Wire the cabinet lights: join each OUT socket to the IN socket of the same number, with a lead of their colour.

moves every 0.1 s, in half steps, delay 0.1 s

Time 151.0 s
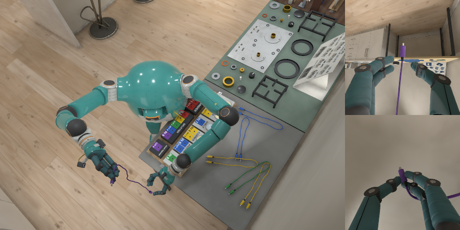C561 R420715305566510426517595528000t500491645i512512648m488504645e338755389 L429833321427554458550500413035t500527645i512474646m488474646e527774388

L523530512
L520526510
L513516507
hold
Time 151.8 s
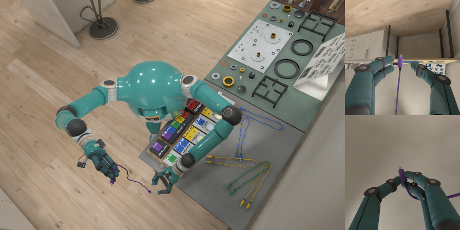C561 R420715305566510426517595528000t500491645i512512648m488504645e338755389 L433839323427554458550500413035t500527645i512474646m488474646e530777390

hold
hold
hold
hold
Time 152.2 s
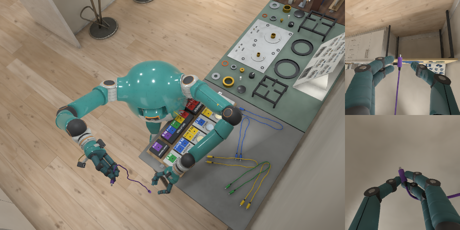C561 R420715305566510426517595528000t500491645i512512648m488504645e338755389 L433839323427554458550500413035t500527645i512474646m488474646e530777390

hold
hold
L479500494501498497500t500498500i500501500m500501500
L460502487505498496500t500495500i500505500m500505500
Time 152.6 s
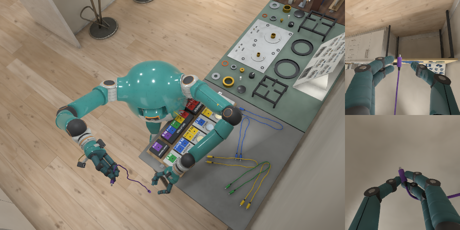C561 R420715305566510426517595528000t500491645i512512648m488504645e338755389 L433839323427555458550500413035t500527645i512474646m488474646e530777390

L453502484
L459504482501500497500t500499500i500501500m500501500
L475502487t500495498i500504499m500504499
R501500502 Lt500499500i500501500m500500501
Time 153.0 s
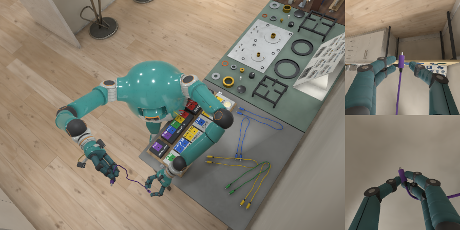C561 R420715305566510426517595528000t500491645i512512648m488504645e338755389 L423840320429557459550501413028t500523645i512478646m488478646e520773384

Lt500494498i500505499m500505499
Lt500489496i500509497m500509497
Lt500502501i500499501m500499500
Lm500497501
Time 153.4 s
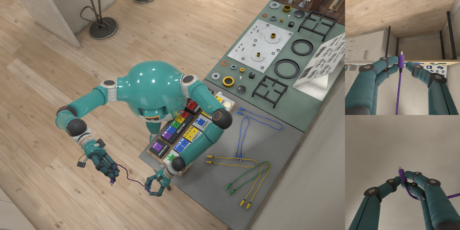C561 R420715305566510426517595528000t500491645i512512648m488504645e337755389 L423840319429557459550501414012t500514642i512485645m488484645e519773384

Li500495502m500495502
hold
hold
hold
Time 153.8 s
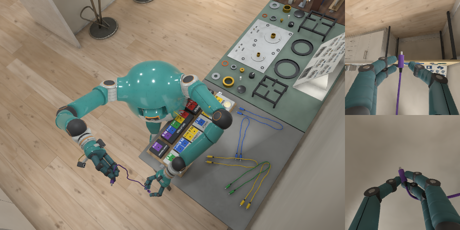C561 R420715305566510426517595528000t500491645i512512648m488504645e337755389 L423840319429557459550500414025t500521645i512480647m488480647e519773384

L498500501503500501500t500496500i500505500m500504500
L496500501t500495500m500505500
L498500501503502501500t500495500i500506500m500505500
Lt500495500i500506500m500505500
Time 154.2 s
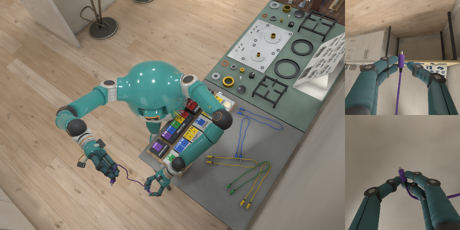C561 R420715305566510426517595528000t500491645i512512648m488504645e337756389 L422840320428557460550502413017t500518645i512484647m488483647e519774383

Lt500495500i500506500m500505500
Lt500495500i500506500m500505500
Lt500495500i500506500m500506500
Lt500499499i500502499m500501499
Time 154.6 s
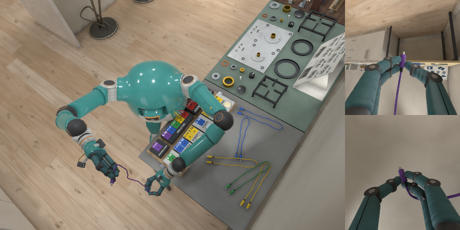C561 R420715305566510426517595528000t500491645i512512648m488504645e337755389 L423840319428557461550502413007t500513646i512489647m488488647e520776383

Lt500493497i500505497m500506497
Lt500487493i500509495m500510495
Lt500483491i500512494m500513494
Lt500484492i500510495m500513494
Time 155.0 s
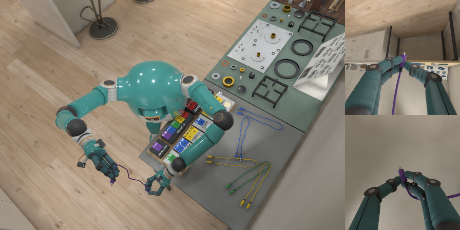C561 R420715305566510426517595528000t500491645i512512648m488504645e337755389 L423840319428557461549503413003t500511645i512492646m488489646e520776383

Li500511495
hold
B500500501
B499499505
B496498514
